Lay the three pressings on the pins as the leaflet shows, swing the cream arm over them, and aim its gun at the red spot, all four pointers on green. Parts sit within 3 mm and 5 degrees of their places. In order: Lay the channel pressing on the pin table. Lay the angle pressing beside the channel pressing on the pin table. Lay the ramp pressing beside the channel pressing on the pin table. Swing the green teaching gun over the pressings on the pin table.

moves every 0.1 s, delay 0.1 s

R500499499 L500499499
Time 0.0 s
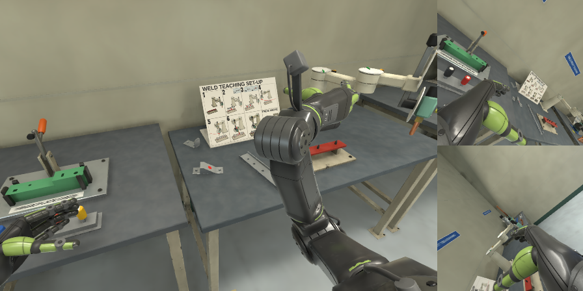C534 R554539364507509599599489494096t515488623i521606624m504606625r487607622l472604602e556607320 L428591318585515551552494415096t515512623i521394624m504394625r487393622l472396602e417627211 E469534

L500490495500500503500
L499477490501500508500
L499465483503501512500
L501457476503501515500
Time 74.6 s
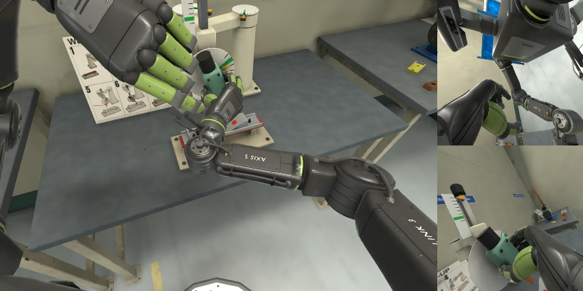C550 R499582372473517595582453532042t518517624i521575626m504574626r487572621l472569609e564584298 L490539306553579530444507582035t515488624i515419625m506457574r490460566l478461560e408558312 E510550

R501532500t494531492i499479495m500490497
R501529500t494533490i499478494m500489496r501496499
R501523500l501499500
R501515500499501500500
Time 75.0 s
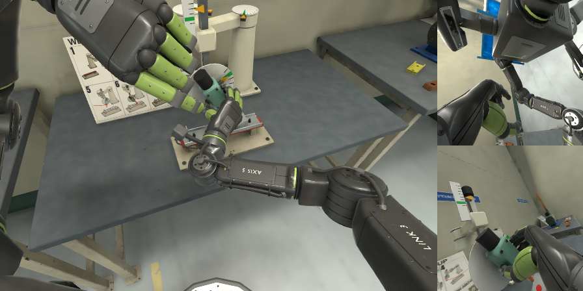C550 R499593373474516595577445531042t516517624i521575626m504574625r487573621l472570609e563589296 L490539306553579530443507582035t515488624i515419625m506457574r490460566l478461560e408558312 E510550

Rt496534490i500478494
hold
Rt496533490r500496500
Rt497530492i499481495m500490497r500497500
Rt498514498i500491499m500495499r500498500
Rt500499500i500501500m500501500r500500499l500501500
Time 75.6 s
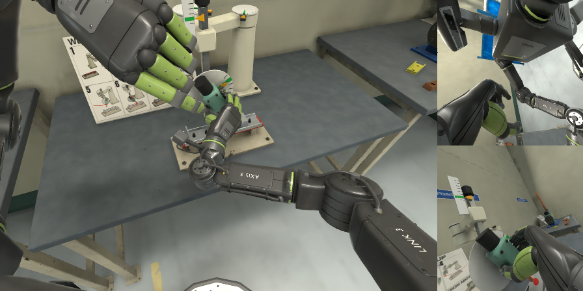C550 R499596373474517595578445531042t515517624i521574626m504574625r488574622l473569609e562591295 L490539306553579530443507582035t515488624i515419625m506457574r490460566l478461560e408558312 E510550

Rt500497500i500503500m500503500r500503500l500503500
Rt500496500i500504500m500504500r500505500l500505500
R501501499t499489500i500512500m500513500r500513500l499518500
Rt499491500i500510500m500510500r500511500l501515500
Rt499494500m500507500l501510500
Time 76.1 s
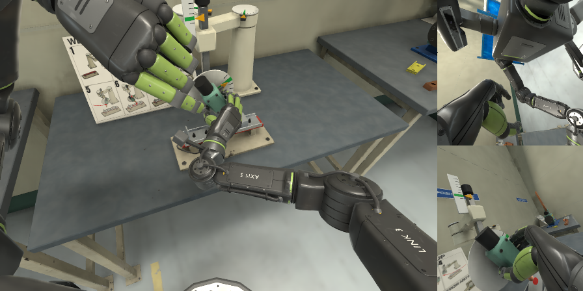C550 R499597373475517595578445530053t516512625i521580626m504580625r488579622l472576610e562591294 L490539306553579530443507582035t515488624i515419625m506457574r490460566l478461560e408558312 E510550

Rt500499500i500501500r500502500l501504499
R501496490t500501500e504507495
R503492478501500500500i500499500e509513491
R509490467500500499500e517518486
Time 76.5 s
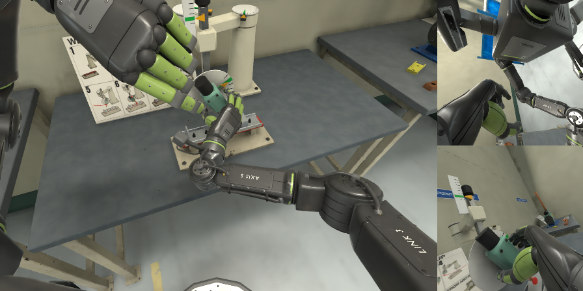C550 R499596371475517595578445531065t515506625i521587626m504587625r488587622l473588609e563592293 L490539306553579530444507582035t515488624i515419625m506457574r490460566l478461560e408558312 E510550

R517489462499500500500e524517484
R529491466497500500500e533510486
R540494474495500500500e540502487
R546496480494501501500e544497486
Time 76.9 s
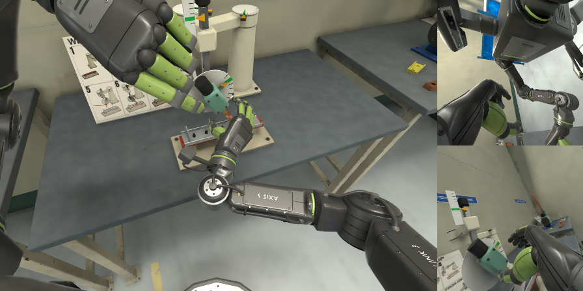C550 R507592356475520595577445532064t515507625i521586626m504587625r488587622l473589609e574598287 L490539306553579530444507582035t515488624i515419625m506457574r490460566l478461560e408558312 E510550

R548496483493501501500e544493484
R547497484492501500500e544491482
R547496484492501500500e544489479
R543496485493501500500e539488479
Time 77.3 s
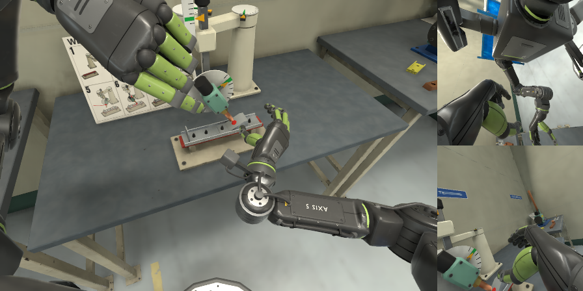C550 R527592349476530592578449537064t515507625i521586626m504587625r488587622l473589609e593596280 L490539306553579530443507582035t515488624i515419625m506457574r490460566l478461560e407558312 E510550

R537497487494501501500e533488480
R531497490495501501500e527489482
R524497492497500500500e520491484
R514498495e512494490
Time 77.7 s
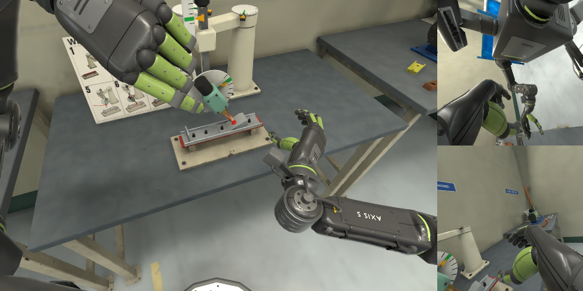C550 R544591343476539589579454541064t515507625i521586626m504587625r488587622l473589609e608591271 L490539306553579530444507582035t515488624i515419625m506457574r490460566l478461560e407558312 E510550

R505499497
hold
hold
hold
